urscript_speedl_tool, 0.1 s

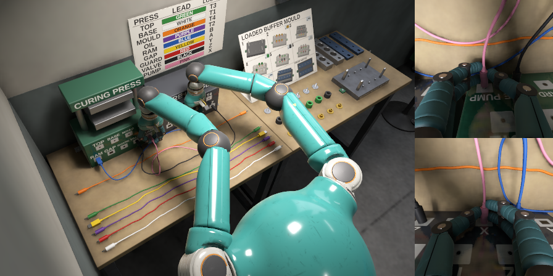R -6 979 885, -1 100 0, -79 0 -62, 5, tips 0 -11 145, 12 10 146, -12 12 147. L -165 981 768, -4 100 4, -88 -1 -47, 5, tips 0 12 145, 12 -9 146, -12 -11 146. Base. Camera 1025, 4 78 62, 100 -5 0

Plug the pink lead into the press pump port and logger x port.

speedl(in_tool([0.022, 0.000, -0.001, 0.00, 0.00, 0.00]), a=5) # right
rq_move(255) # right
set_thumb([0.000, 0.000, 0.000]) # right
set_index([0.000, 0.000, 0.000]) # right
set_middle([0.000, 0.000, 0.000]) # right
speedl(in_tool([0.003, -0.008, -0.009, 0.00, 0.00, 0.00]), a=5) # left
rq_move(255) # left
set_thumb([0.000, 0.000, 0.000]) # left
set_index([0.000, 0.000, 0.000]) # left
set_middle([0.000, 0.000, 0.000]) # left
set_base([0.000, 0.000, 0.00])
